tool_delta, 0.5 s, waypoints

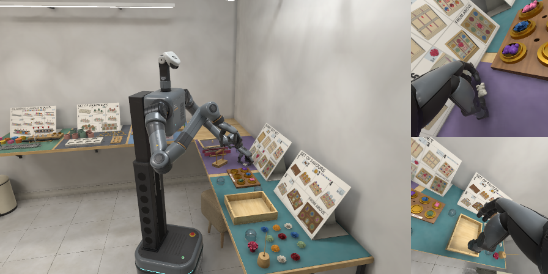R 121 519 1266, -1 100 -1, 100 1 -3, 63, tips 17 7 124, 27 86 125, 6 86 125, -13 40 66. L 286 865 1720, 0 100 1, -91 0 41, 26, tips 17 -17 108, 27 -75 109, 6 -44 75, -13 -40 66. Base. Camera 871, 0 35 94, 100 1 0

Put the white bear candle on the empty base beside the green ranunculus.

R500500500t500500500i500501500m500500500r500500500 L500500509500500500499t500499500i500500500m500500499r500500499 B500500500
